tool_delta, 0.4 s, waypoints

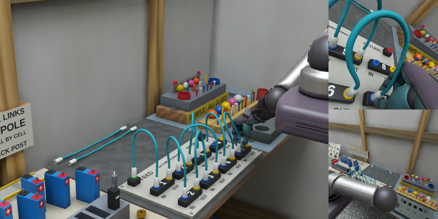R 289 644 1414, -2 100 5, -60 -6 80, 3, tips 15 34 125, 16 61 126, 6 44 64, -10 42 57, -22 41 52. Base. Camera 714, 1 35 94, 100 -3 0

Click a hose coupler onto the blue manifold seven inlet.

R461542461509482492509t499492499i499505499m500499508r500499506l501499504 B500500500
